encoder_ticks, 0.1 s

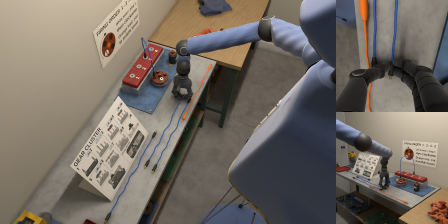R joints 59 37 -85 83 -73 -23 110, 751 -239 802, 0 -1 -100, 93 37 -1, 6, tips 0 -16 176, 15 12 178, -15 14 178. Torso joints 923. Base. Camera 3 592 2148, 43 -41 -80, -69 -72 -1
2722,2465,1081,2990,1219,1790,3301,6,0,-16,176,15,12,178,-15,14,178,923,0,0,2048

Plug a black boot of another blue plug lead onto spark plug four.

2720,2464,1080,2988,1221,1791,3298,0,0,9,164,15,-6,169,-15,-6,169,923,0,0,2048
